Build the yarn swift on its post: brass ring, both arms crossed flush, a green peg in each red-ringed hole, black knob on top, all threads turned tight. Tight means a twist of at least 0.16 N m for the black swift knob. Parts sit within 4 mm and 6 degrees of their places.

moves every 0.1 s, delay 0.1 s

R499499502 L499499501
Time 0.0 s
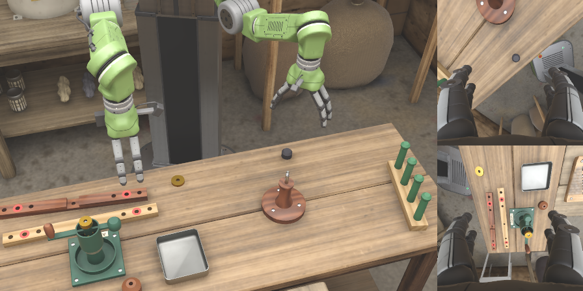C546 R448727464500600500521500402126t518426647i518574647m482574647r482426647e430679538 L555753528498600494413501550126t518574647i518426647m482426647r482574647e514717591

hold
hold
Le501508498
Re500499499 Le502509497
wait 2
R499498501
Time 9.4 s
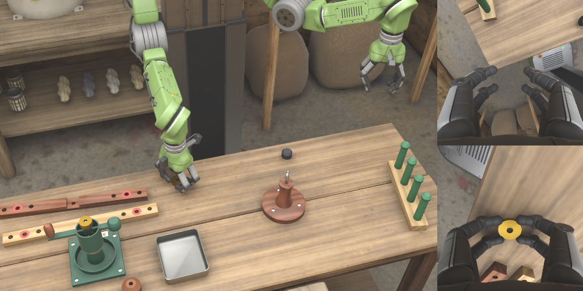C546 R471800504500600500571500430018t518482631i518517631m482517631r482482631e450730578 L614753554500600493401501514044t518530647i518470646m482470646r482530646e553719597

Rt500501499i500495498m500496498r500505498
Rt500503498i500491497m500492497r500508497
Rt500505497i500491496m500491496r500509496
hold
R500498501
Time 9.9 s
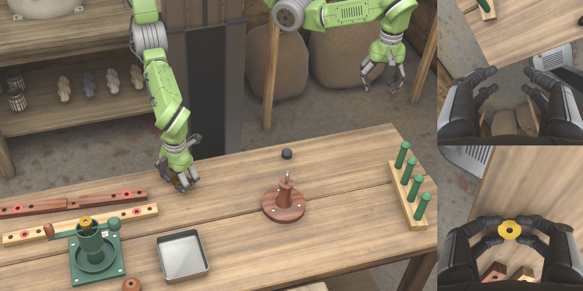C546 R471800504500600500571500430018t518482630i518516631m482517630r482482630e450730578 L614753554500600493401501514044t518530647i518470646m482470646r482530646e553719597

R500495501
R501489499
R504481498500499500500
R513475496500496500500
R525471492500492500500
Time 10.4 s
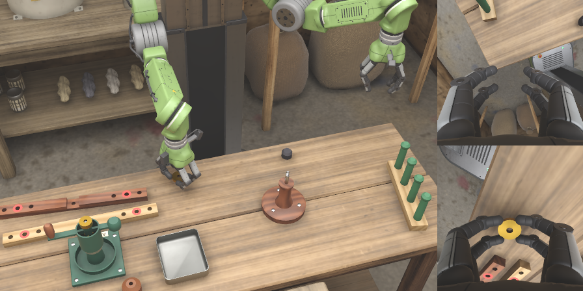C546 R473793503500600500573500432018t519482630i518516631m482517630r482482630e451729577 L614753554500600493401501514044t518530647i518470646m482470646r482530646e553718597

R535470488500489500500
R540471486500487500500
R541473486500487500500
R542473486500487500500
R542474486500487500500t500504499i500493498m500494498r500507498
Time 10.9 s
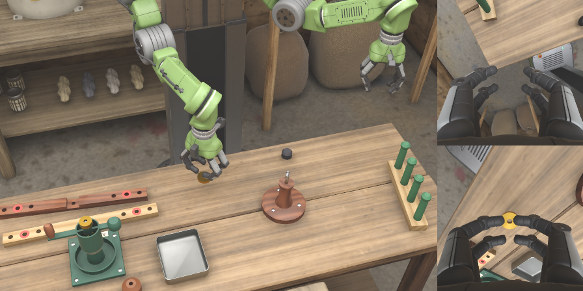C546 R494778496499600500587501450007t518486628i518509627m482510627r482489627e458724563 L614753554501600493401501514044t518530647i518470646m482470646r482530646e553719597

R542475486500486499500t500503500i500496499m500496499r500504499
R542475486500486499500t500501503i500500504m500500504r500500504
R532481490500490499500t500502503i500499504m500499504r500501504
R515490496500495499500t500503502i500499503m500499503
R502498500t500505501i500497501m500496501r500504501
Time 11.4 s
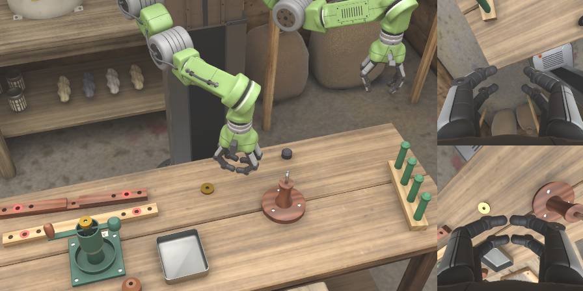C546 R513768490499600500595501468001t518490631i518507631m482508630r482492630e468718551 L614753554500600493401501514044t518530647i518470646m482470646r482530646e553719597

Rt500505500r500504500
R498499501500500500500t500499500i500504500m500503500r500498500
R496501501t500492499i500509499m500509499r500492499
R493505502499499499500t500487499i500514499m500514499r500486499
R485514506498498499500t500483501i500518500m500518500r500483500
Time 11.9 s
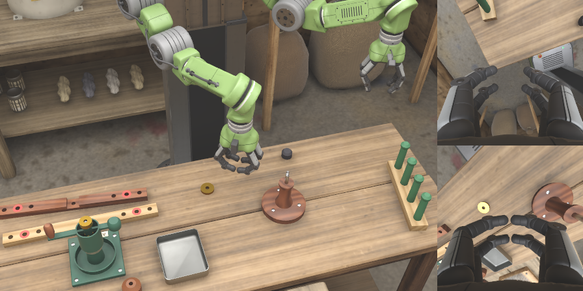C546 R511769490500600500595500469011t518486630i518513630m482513630r482487630e467719552 L614753554500600493401501514044t518530647i518470646m482470646r482530646e553718597

R475521509498497499500t500486500i500515500m500515500r500485500
R467528511499496499500
R464533512499496499500
R467533511501496500500t500499500
R474528508502496501500
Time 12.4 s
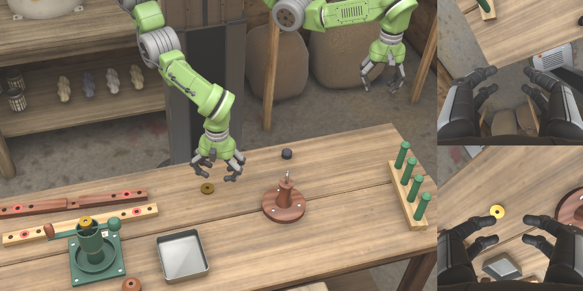C546 R495784495502600499597498476040t518472630i518528630m482528630r482472630e457726563 L614753554500600493401501514044t518530647i518470646m482470646r482530646e553718597

R485520505
R493513503
R497506501500500501500
hold
hold
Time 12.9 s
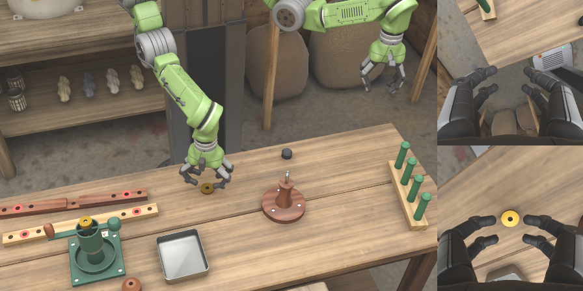C546 R491791496500600500597500478040t518472631i518528630m482528630r482472630e456728565 L614753554500600493401501514044t518530647i518470646m482470646r482530646e553719597

hold
hold
hold
R499498501
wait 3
R500505501
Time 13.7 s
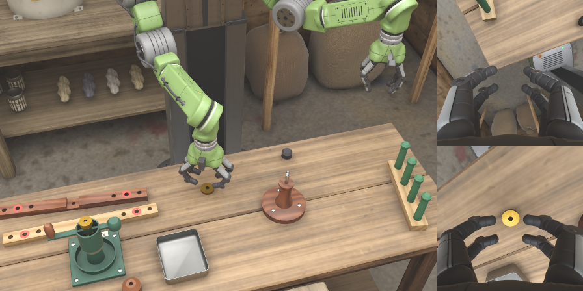C546 R491790496500600500597500478040t518472631i518528630m482528630r482472630e456728565 L614753554500600493401501514044t518530647i518470646m482470646r482530646e553718597

R500511502
R500517502
R500521502
R500518502
R500512501
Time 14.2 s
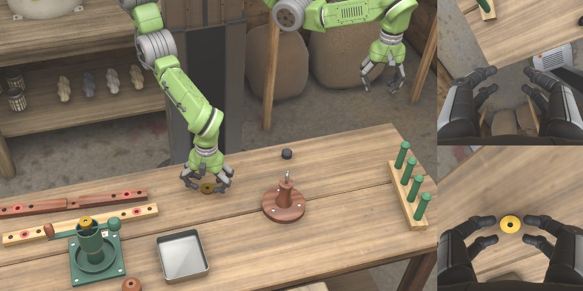C546 R491798497500600501597500478040t518472631i518528630m482528630r482472630e456730565 L614753554500600493401501514044t518530647i518470646m482470646r482530646e553719597

R499505501
hold
hold
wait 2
Rt500504500i500498500m500498500r500502500
Rt500506500i500495500m500495500r500505500
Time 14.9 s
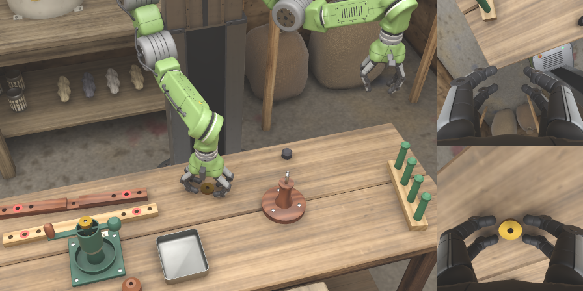C546 R491800497500600500597500478040t518472631i518528630m482528630r482472630e456731565 L614753554500600493401501514044t518530647i518470646m482470646r482530646e553719597

hold
Ri500495500m500495500r500505500
Ri500495500m500496500r500504500
Rt500501500i500495500m500496500r500504500
Rt500502500i500495500m500496500r500504500
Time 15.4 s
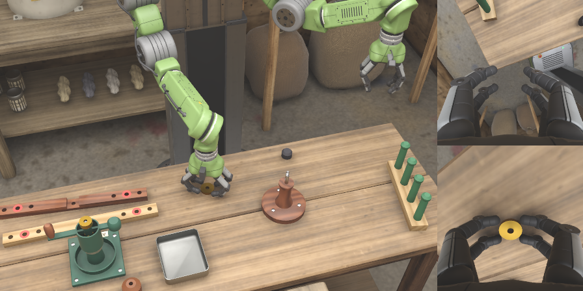C546 R491800497500600500597500478027t518478631i518521630m482522630r482478630e456731565 L614753554500600493401501514044t518530647i518470646m482470646r482530646e553719597

Rt500503500i500495500m500496500r500504500
Rt500504500i500495500m500496500r500504500
Rt500504500i500495500m500501500r500499500
Rt500504500i500501500r500499500
Rt500504500
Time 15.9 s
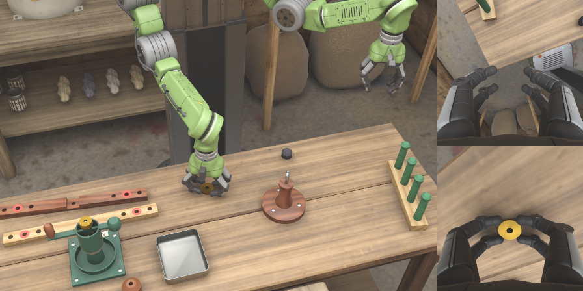C546 R491800497500600500597500478018t518482631i518516631m482519631r482480631e456731565 L614753554500600493401501514044t518530647i518470646m482470646r482530646e553719597

Rt500500499i500497499m500496499r500504499
Rt500501498i500492497m500492497r500508497
Rt500499499i500494498m500494498r500505498
R499496501r500506498
R500491500t500501499i500495498m500495498
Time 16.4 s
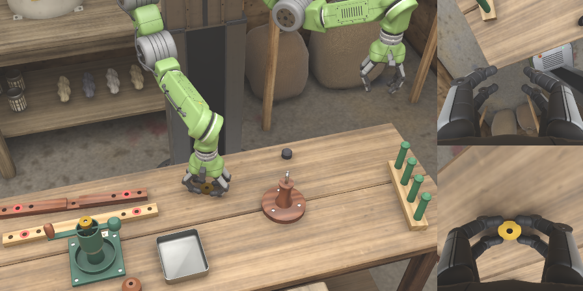C546 R491800497500600500597500478016t518483630i518515630m482518630r482480631e456730565 L614753554500600493401501514044t518530647i518470646m482470646r482530646e553719597

R504482499500498500500m500495498r500508497
R510474499500495500500
R522467497500491500500t500502499m500494497r500509496
R533463495500487500500i500494497m500493497
R540462494500484500500t500503499i500493497m500492497r500510495
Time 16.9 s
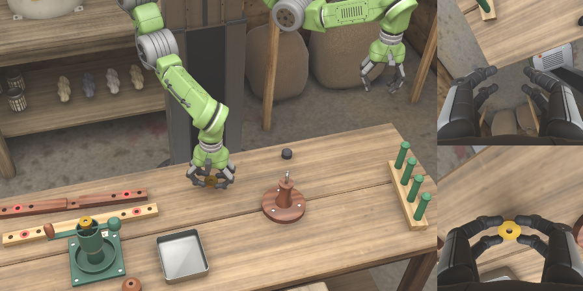C546 R498788496500600500599500487016t519483629i518515630m482518630r482480631e460726561 L614753554501600493401501514044t518530647i518470646m482470646r482530646e553718597

R542465495500482500500r500511495
R543466494500482500500r500510495e525479479 Le500501500
R543466493500482499500i500493496m500492496
R542468491500482499500
R542469489500482500500
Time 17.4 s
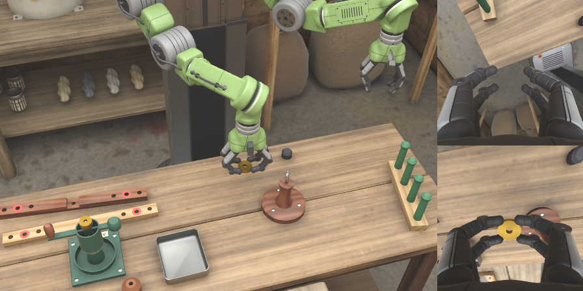C546 R522769492500600500598500521015t519483630i518514630m482518631r482480631e474716549 L614753554501600493401501514044t518530647i518470646m482470646r482530646e553719597

R541469484500482500500
R539473481500482499500
R533481479500484499500
R524489480500487499500
R513498487500493499500
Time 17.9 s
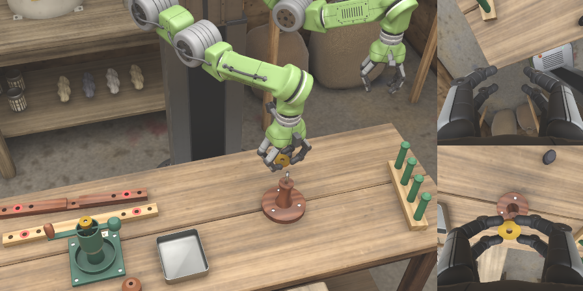C546 R542757482499600501586500550015t519483630i518514630m482518630r482480631e490703536 L614753554500600493401501514044t518530647i518470646m482470646r482530646e553719597

R504504494499497499500
R499504498
R498501500
hold
hold
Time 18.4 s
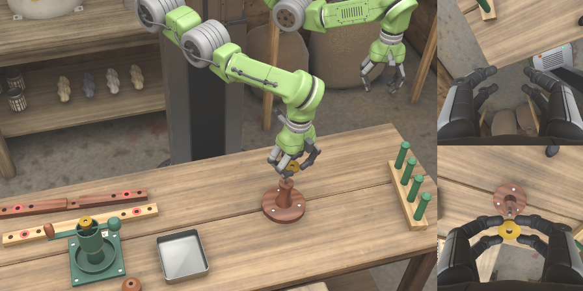C546 R545758480500600500584500555015t519483630i518514630m482518630r482480631e491702534 L614753554500600493401501514044t518530647i518470646m482470646r482530646e553719597

hold
R498502503
R496505505499500500500
R494510507498500500500
R494514508498500500500
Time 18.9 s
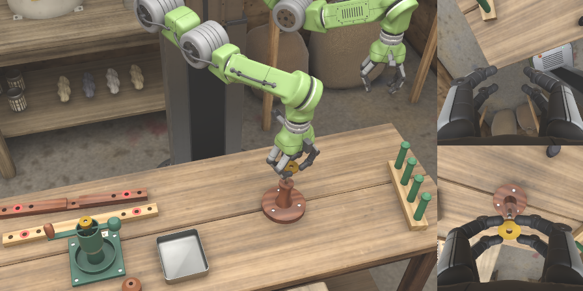C546 R544760481500600499584501555015t519483630i518514630m482518630r482480631e490705536 L614753554500600493401501514044t518530647i518470646m482470646r482530646e553719597

R496517506
R498518503
R499517501
R499517501
R499517501
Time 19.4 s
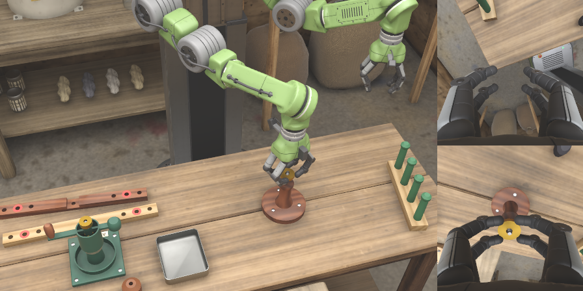C546 R543770482500600498584501555015t519484630i518514630m482518630r482480631e488710538 L614753554500600493401501514044t518530647i518470646m482470646r482530646e553719597

R499516501
R499511501
R498506501t500502500i500494497m500491495r500511494
hold
R499500501
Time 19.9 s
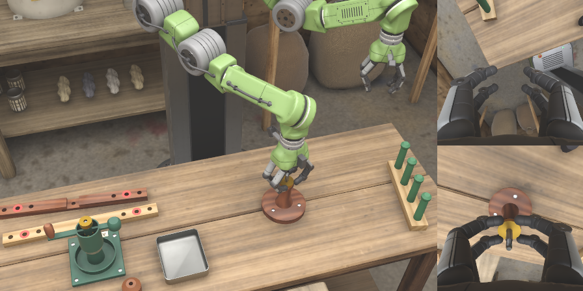C546 R543775482500600498584501555015t519484630i518514630m482518630r482480631e488712538 L614753554500600493401501514044t518530647i518470646m482470646r482530646e553719597

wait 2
Rt500501500i500494498
Rt500495506i500501505m500498503r500505502
Rt500479515i500521516m500517515r500485514
R498501501t500457518i500546519m500542519r500461518
Rt500448513i500558513m500552512r500449513
Rt500463502m500538502r500462503
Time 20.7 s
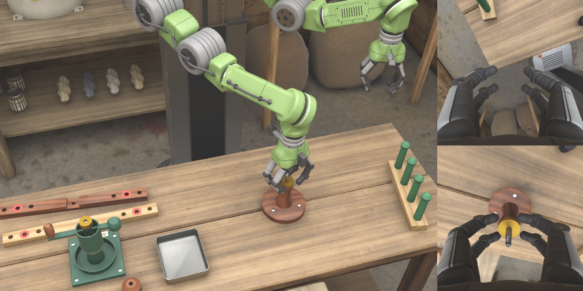C546 R543776483500600498584501555071t519455648i518541649m482543648r482457648e488712538 L614753554500600493401501514044t518530647i518470646m482470646r482530646e553719597

Rt500482498m500518498r500482498
Rt500493499i500508498m500509498r500491498
Ri500503499m500505499r500495499
Rt500497499
Rt500505500i500497500m500497500r500503500
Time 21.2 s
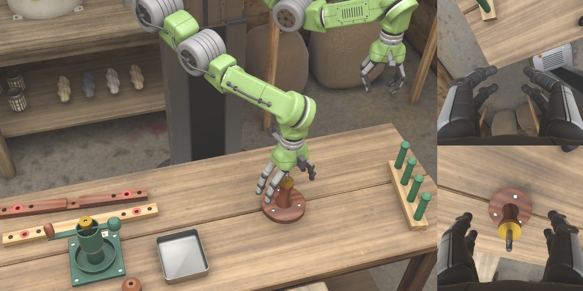C546 R543776482500600498584501555126t519426647i518574647m482574647r482426647e488712538 L614753554500600493401501514044t518530647i518470646m482470646r482530646e553719597

R499496500t500513500i500492500m500491500r500509500
R499491500i500489500m500488500r500511500
R497481501t500510499i500489499m500489499r500511499
R494474502499499499500t500506499i500490499m500489499r500510499
R485471503497496497500t500505500i500489500m500489500r500511500
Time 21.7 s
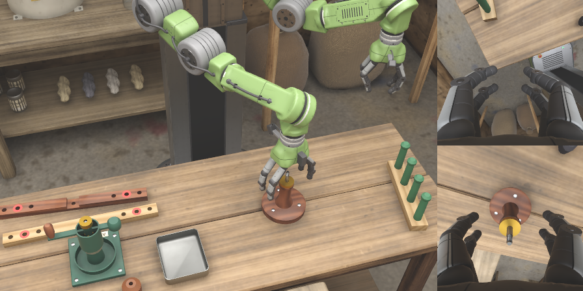C546 R543770482500600498584501555105t519440647i518561647m482560647r482439647e487710539 L614753554500600493401501514044t518530647i518470646m482470646r482530646e553719597

R475474504496494495500t500504500i500488500m500488500r500512500
R463480501494491494500t500505500i500488500m500487500r500513500
R453487498491489494500t500507500i500488500m500488500r500512500
R448494495490488495500t500508500i500488500m500488500r500512500
R446499493490487497500t500508500i500488500m500489500r500512500
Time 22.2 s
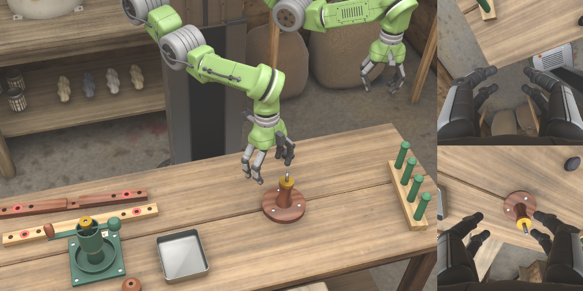C546 R526759482512598486575500567079t519449647i518544647m482543646r482456647e469717551 L614753554500600493401501514044t518530647i518470646m482470646r482530646e553719597

R446502490490487500500t500509500i500495500m500495500r500505500
R447504489491488502500t500509500i500495500m500495500r500505500
R449505488491489504500t500509500i500496500r500503500
R449507488492489506500t500501500m500497500r500504500
R448508489493489507500t500504500i500490499m500491499r500510499
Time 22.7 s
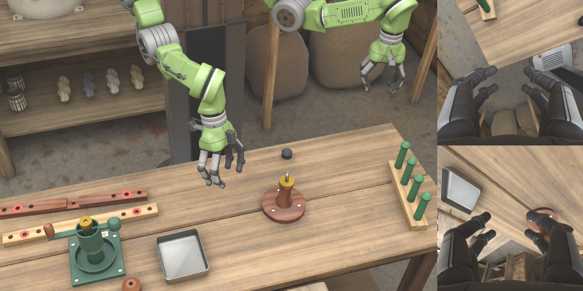C546 R498761476515595473557514581056t519462647i518534647m482534647r482466647e457721562 L614753554500600493401501514044t518530647i518470646m482470646r482530646e553719597

R449509489494489508500t500504500i500499500m500499500r500501500
R449509490496489509500t500504500i500497500m500497500r500503500
R449510491497489509500t500503500i500504500m500504500r500496500
R449510492499489509500m500503500r500497500
R449510494501488510500
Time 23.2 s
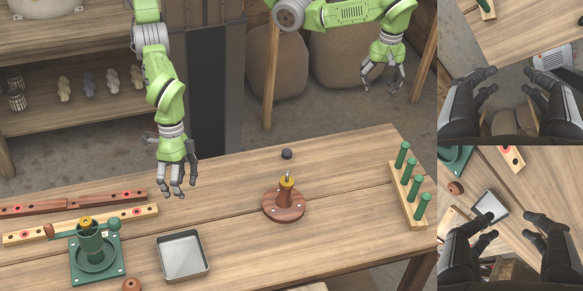C546 R470766470508594468535527589049t519466647i518531646m482531646r482469646e452722564 L614753554500600493401501514044t518530647i518470646m482470646r482530646e553719597

R448510496503488509500i500501500
R448511499504488507500
R449512503506488505500
R449512507508488503500
R450513512510487500500
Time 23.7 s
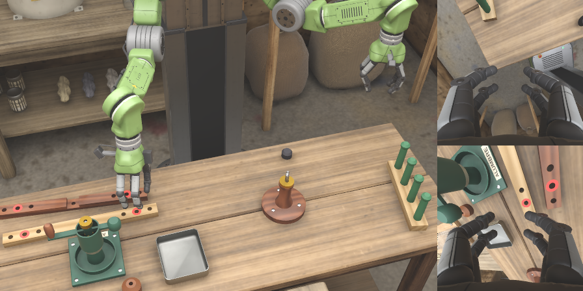C546 R442773469503597477511523597050t519467647i518533646m482533646r482467646e448721559 L614753554500600493401501514044t518530647i518470646m482470646r482530646e553719597

R452514515511487497500
R454514520511488495500
R458514524510489494500
R467515524508490493500
R476514521506493494500
